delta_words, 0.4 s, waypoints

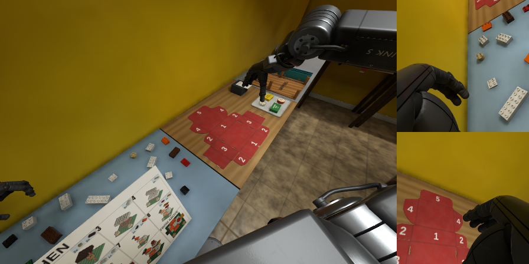R 183 243 414, 0 100 0, -32 0 95, 81, tips 13 -10 103, 18 89 104, 3 90 105, -11 90 102, -24 88 86. L -502 416 113, 1 100 0, -27 1 -96, 48, tips 13 -9 105, 20 -70 105, 5 -69 105, -8 -34 56, -18 -33 50. Base. Head -19 47. Camera 1506, 0 73 68, 100 0 0

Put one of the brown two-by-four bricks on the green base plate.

R right 0 tipaway 0 L left 60 down 169 near 36 cw 7 open 1t500500500i500500500m500500500r500499500l500500500 B500500500
